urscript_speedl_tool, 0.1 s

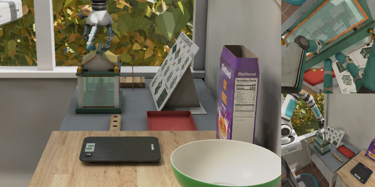R -164 350 1869, 0 100 0, 100 0 2, 31, tips 0 -24 147, 113 -37 129, 14 19 146, -14 19 146, -113 -37 129. Base. Camera 594, 0 28 96, 100 -1 0

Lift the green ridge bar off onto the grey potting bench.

speedl(in_tool([0.006, -0.003, -0.001, 0.00, 0.00, 0.00]), a=5)
rq_move(214)
set_thumb([0.000, 0.025, 0.000])
set_index([0.000, 0.000, 0.000])
set_middle([-0.016, -0.016, 0.005])
set_ring([0.011, -0.016, 0.004])
set_little([0.000, 0.000, 0.000])
set_base([0.000, 0.000, 0.00])
